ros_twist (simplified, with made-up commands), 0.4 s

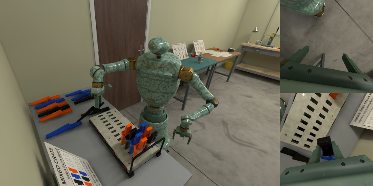R 625 -234 970, 25 13 -96, 93 25 28, 35. L 339 327 627, 0 0 -100, 0 100 0, 110. Base. Camera 1238 289 1515, -81 -31 -49, -39 92 6

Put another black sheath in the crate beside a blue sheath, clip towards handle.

right_twist: {linear: {x: 0.009, y: 0.242, z: 0.066}, angular: {x: 0.47, y: 0.17, z: -0.48}}
right_gripper: {position: 0.025}
left_twist: {linear: {x: 0.000, y: 0.000, z: 0.000}, angular: {x: 0.00, y: 0.00, z: 0.00}}
left_gripper: {position: 0.110}
cmd_vel: {linear: {x: 0.000, y: 0.000}, angular: {z: 0.000}}
